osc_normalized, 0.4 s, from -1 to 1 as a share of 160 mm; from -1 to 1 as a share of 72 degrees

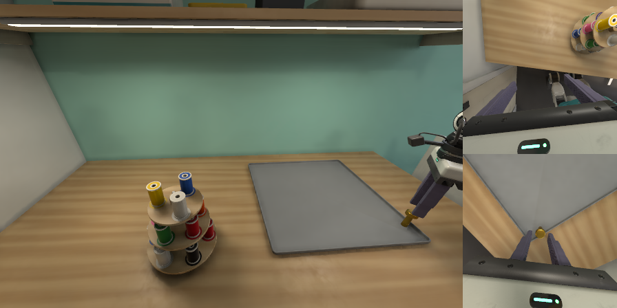R 311 -663 87, 0 0 -100, 54 -84 0, 42. L 370 269 297, 0 0 -100, 0 -100 0, 128. Base. Head -20 30. Camera 155 -31 472, 81 -29 -50, -34 -94 0

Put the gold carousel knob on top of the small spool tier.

[0.006, -0.004, -0.099, 0.000, 0.000, 0.000, 0.34, 0.000, 0.000, 0.000, 0.000, 0.000, 0.000, -1.00, 0.000, 0.000, 0.000, 0.000, 0.000]
